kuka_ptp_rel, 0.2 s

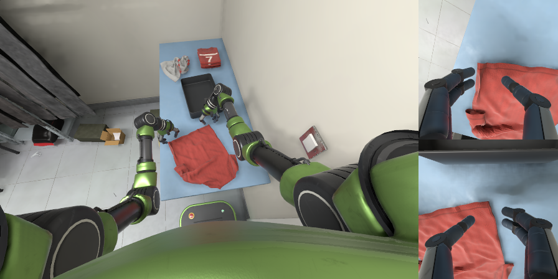R joints -6 35 53 -140 92 -97, 650 -88 892, 0 0 -100, 22 -98 0, 47, tips 0 -32 146, 12 32 146, -12 31 147. L joints 1 11 89 37 -84 113, 562 160 891, 0 0 -100, 37 -93 0, 46, tips 0 32 146, 12 -31 146, -12 -31 146. Torso joints 712. Base. Head -8 62. Camera 98 -9 1698, 46 -7 -88, -14 -99 0

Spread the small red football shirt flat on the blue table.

R: PTP_REL {A1 -0.15, A2 -0.23, A3 -0.87, A4 -0.01, A5 -0.95, A6 -0.60}
R: GRIP(47.0)
L: PTP_REL {A1 0.42, A2 -1.19, A3 0.31, A4 0.16, A5 0.47, A6 -0.87}
L: GRIP(46.9)
